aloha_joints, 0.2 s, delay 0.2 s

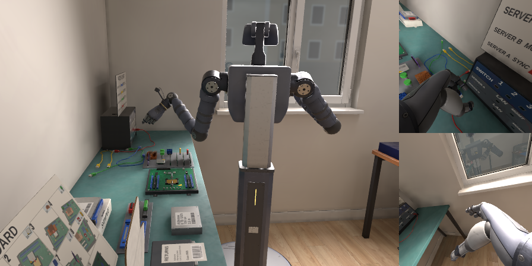R joints 21 40 -19 132 61 -63 64, 450 -71 280, -7 82 -57, 100 9 0, 96, tips 15 -12 123, 21 106 124, 4 106 125, -13 107 122, -28 104 102. L joints 19 10 43 108 -49 -99 114, 338 647 170, 37 62 -70, 92 -34 19, 17, tips 15 -24 124, 15 -69 125, 6 -43 74, -9 -40 65, -22 -39 59. Torso joints 789. Base. Camera -1513 169 577, 97 7 -25, 8 -100 1
[0.326, 0.170, 0.744, 1.893, -0.859, -1.724, 1.984, 0.18, 0.015, -0.024, 0.124, 0.015, -0.069, 0.125, 0.006, -0.043, 0.074, -0.009, -0.040, 0.065, -0.022, -0.039, 0.059, 0.373, 0.705, -0.338, 2.301, 1.063, -1.094, 1.123, 1.00, 0.015, -0.012, 0.123, 0.021, 0.106, 0.124, 0.004, 0.106, 0.125, -0.013, 0.107, 0.122, -0.028, 0.104, 0.102, 0.789, 0.000, 0.000, 0.000]

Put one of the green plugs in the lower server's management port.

[0.325, 0.171, 0.746, 1.892, -0.857, -1.723, 1.984, 0.17, 0.015, -0.024, 0.124, 0.015, -0.070, 0.126, 0.006, -0.043, 0.074, -0.009, -0.040, 0.065, -0.021, -0.039, 0.059, 0.374, 0.705, -0.339, 2.301, 1.062, -1.094, 1.124, 1.00, 0.015, -0.012, 0.123, 0.021, 0.106, 0.124, 0.004, 0.106, 0.125, -0.013, 0.107, 0.122, -0.028, 0.104, 0.102, 0.789, 0.000, 0.000, 0.184]
